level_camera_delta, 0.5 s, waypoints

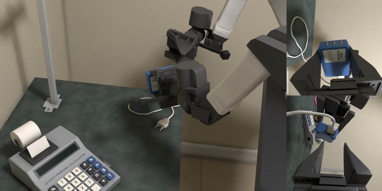R 145 547 902, -54 -2 -84, 1 -100 1, 45. L 56 573 819, -25 27 93, -19 -95 23, 62. Camera 746, 3 60 80, 100 -5 0

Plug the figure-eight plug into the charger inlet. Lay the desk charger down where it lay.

R500500500500500499500 L498525443467460461490
